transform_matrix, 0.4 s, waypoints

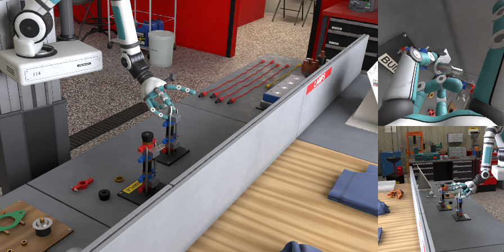R 456 310 999, 76 13 -64, 36 -90 24, 91, tips 0 -26 147, 108 -35 132, 67 92 132, -11 18 147, 20 6 93. Camera 1576 -612 1670, -66 60 -44, 65 75 5
matrix: 0.547 0.355 0.758 0.456 0.406 -0.904 0.131 0.310 0.732 0.236 -0.640 0.999; gripper: 0.091; thumb: 0.000 -0.026 0.147; index: 0.108 -0.035 0.132; middle: 0.067 0.092 0.132; ring: -0.011 0.018 0.147; little: 0.020 0.006 0.093

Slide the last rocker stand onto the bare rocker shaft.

matrix: 0.548 0.356 0.757 0.456 0.407 -0.904 0.130 0.309 0.731 0.237 -0.641 0.998; gripper: 0.099; thumb: 0.000 -0.039 0.146; index: 0.109 -0.035 0.132; ring: -0.019 0.024 0.146; little: 0.020 0.007 0.093
